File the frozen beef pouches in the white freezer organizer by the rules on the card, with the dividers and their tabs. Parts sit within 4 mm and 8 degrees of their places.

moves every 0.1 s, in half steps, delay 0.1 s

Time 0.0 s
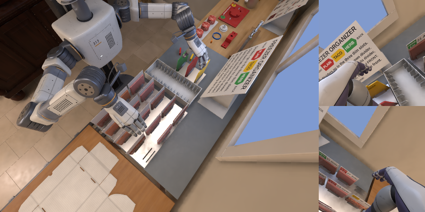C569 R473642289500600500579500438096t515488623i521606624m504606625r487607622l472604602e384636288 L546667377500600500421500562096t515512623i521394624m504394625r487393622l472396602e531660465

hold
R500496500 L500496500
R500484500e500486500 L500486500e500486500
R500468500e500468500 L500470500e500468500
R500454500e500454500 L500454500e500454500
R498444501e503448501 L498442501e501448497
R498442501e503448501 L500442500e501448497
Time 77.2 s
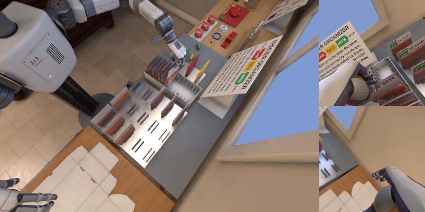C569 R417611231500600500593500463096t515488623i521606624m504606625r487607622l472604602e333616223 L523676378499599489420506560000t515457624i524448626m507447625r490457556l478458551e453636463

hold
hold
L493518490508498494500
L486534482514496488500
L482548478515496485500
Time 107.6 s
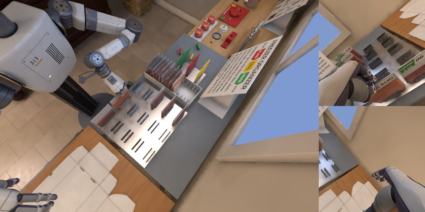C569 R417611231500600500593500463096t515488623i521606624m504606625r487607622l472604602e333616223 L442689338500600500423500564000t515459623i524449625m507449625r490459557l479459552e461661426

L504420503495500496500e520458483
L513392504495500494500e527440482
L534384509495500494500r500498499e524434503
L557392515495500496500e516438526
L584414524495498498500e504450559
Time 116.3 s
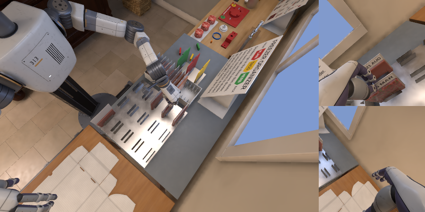C569 R416611231500600500593500463096t515488623i521606624m504606625r487607622l472604602e333616223 L514689326500600500423500563000t515457624i524447625m507447625r490460560l479461555e465656417

L500496500r500499498l500499498
L500486500
L500470500496500497500
L499444503495500496500r499499499l500499498
L500414504495500494500
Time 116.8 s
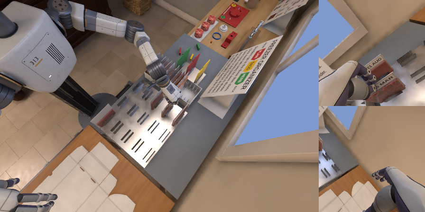C569 R417611231500600500593500463096t515488623i521606624m504606625r487607622l472604602e333616223 L514687326500600500423500563000t515457624i523447625m507447625r490459558l479459552e465655417

L514402518493500495500
L534416539491500496500r500499499
L557444563493500499500
L571472576492500502500
L577488584493500504500e498484544
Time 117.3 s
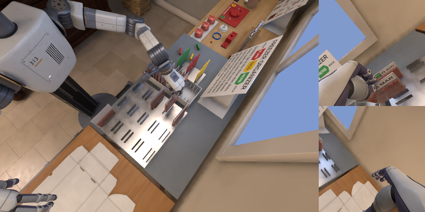C569 R416611231500600500593500463096t515488623i521606624m504606625r487607622l472604602e333616223 L520669332504600494423507563000t515457624i523447625m507447625r490458556l478458551e467649422

L578494586494498505500
L574492581494498505500
L568494575493500504500
L556496561495500503500
L541496544
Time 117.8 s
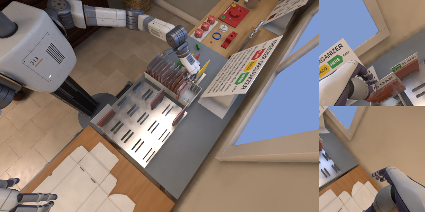C569 R417611231500600500593500463096t515488623i521606624m504606625r487607622l472604602e333616223 L538667351500599489422507562000t515457624i523447625m507447625r490458556l478458551e466646430

L522496525
L507498510
hold
hold
hold
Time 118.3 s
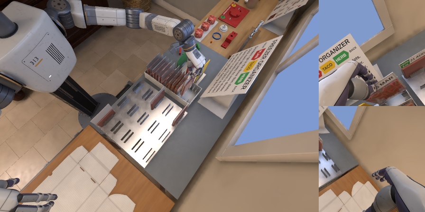C569 R417611231500600500593500463096t515488623i521606624m504606625r487607622l472604602e333616223 L543667357499599487422507562000t515457624i523447625m507447625r490458556l478458551e466645431

L497510508501500502500
L495520516503500505500
L499528519
L503528514
L506528511
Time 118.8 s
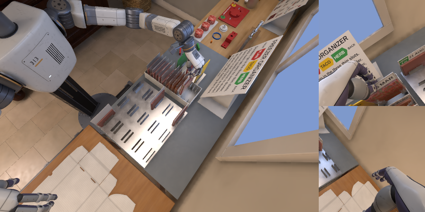C569 R417611231500600500593500463096t515488623i521606624m504606625r487607622l472604602e333616223 L543670359497599489422505562000t515457624i523447625m507447625r490458556l478458551e466646432

L506526508
L505528506
L505526504502500499500
L501518502
hold
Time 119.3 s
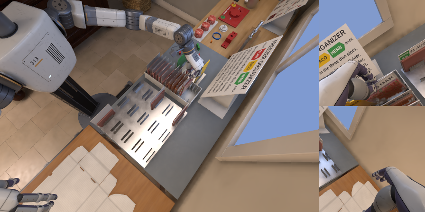C569 R417611231500600500593500463096t515488623i521606624m504606625r487607622l472604602e333616223 L544677361497599489422505562000t515457624i523447625m507447625r490458556l478458551e465649432

hold
hold
L491516491507500492500
L485532483513500486500
L481548481516500487500
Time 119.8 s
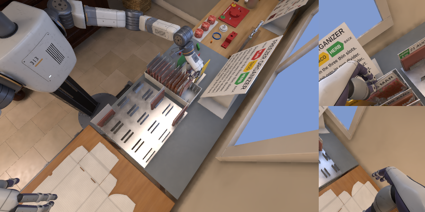C569 R417611231500600500593500463096t515488623i521606624m504606625r487607622l472604602e333616223 L544679361499600490422505562000t515457624i523447625m507447625r490458556l478458551e464650432

L487544484513500491500e494512501
L493538490e496508500
L497526495t505467482i496517492m498517490r500499500
L501512497t501488496i499506498m499506497
Lt500501500i500499500m500499500r500501500
